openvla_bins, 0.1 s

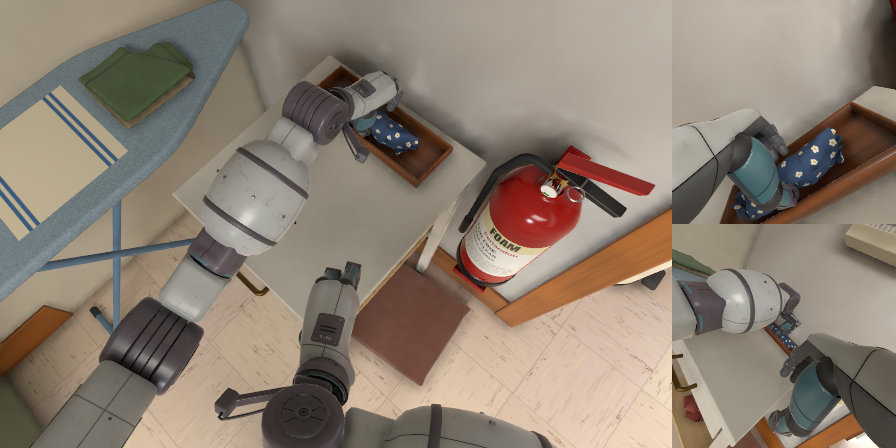R 0 135 650, 12 16 98, 23 -97 12, 60, tips 21 18 153, 30 98 155, 6 98 155. L 89 -233 893, 15 11 98, -64 77 2, 52, tips 22 -21 153, 30 -93 154, 6 -93 155. Base. Camera 782, -6 -37 -93

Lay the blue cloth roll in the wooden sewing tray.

128 128 128 128 128 128 129 128 128 128 128 128 128 128 128 128 128 127 125 128 128 128 121 128 128 128 128 128 128 128 128 128 128 128 128
